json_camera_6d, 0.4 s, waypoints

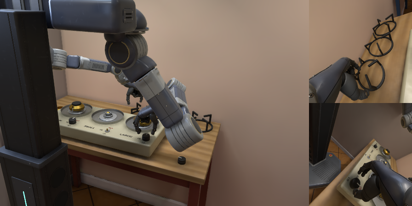R -38 125 1070, -4 93 37, -98 -11 17, 46, tips 15 17 124, 24 77 126, 7 77 125, -10 40 66, -21 39 60. L -116 -10 1434, -4 93 38, -86 17 -49, 42, tips 14 -7 124, 15 -86 126, 6 -44 74, -10 -40 66, -21 -39 60. Base. Camera 637, 3 -93 -37
{"right": {"position": [-0.038, 0.125, 1.070], "rotation": [-0.196, 0.357, -0.913, -0.980, -0.110, 0.167], "gripper": 0.046, "thumb": [0.015, 0.017, 0.124], "index": [0.024, 0.077, 0.126], "middle": [0.007, 0.077, 0.125], "ring": [-0.010, 0.040, 0.066], "little": [-0.021, 0.039, 0.060]}, "left": {"position": [-0.116, -0.010, 1.434], "rotation": [0.515, 0.342, -0.786, -0.856, 0.166, -0.489], "gripper": 0.042, "thumb": [0.014, -0.007, 0.124], "index": [0.015, -0.086, 0.126], "middle": [0.006, -0.044, 0.074], "ring": [-0.010, -0.040, 0.066], "little": [-0.021, -0.039, 0.060]}, "base": [0.000, 0.000, 0.000]}

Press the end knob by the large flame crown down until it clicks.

{"right": {"position": [-0.057, 0.122, 1.076], "rotation": [-0.196, 0.357, -0.913, -0.980, -0.110, 0.168], "gripper": 0.046, "thumb": [0.015, 0.016, 0.124], "index": [0.024, 0.077, 0.126], "middle": [0.007, 0.077, 0.125], "ring": [-0.010, 0.040, 0.065], "little": [-0.022, 0.039, 0.060]}, "left": {"position": [-0.116, -0.010, 1.434], "rotation": [0.515, 0.342, -0.786, -0.856, 0.166, -0.489], "gripper": 0.042, "thumb": [0.014, -0.007, 0.124], "index": [0.015, -0.086, 0.125], "middle": [0.006, -0.044, 0.074], "ring": [-0.010, -0.041, 0.066], "little": [-0.021, -0.039, 0.060]}, "base": [0.001, 0.000, 0.000]}
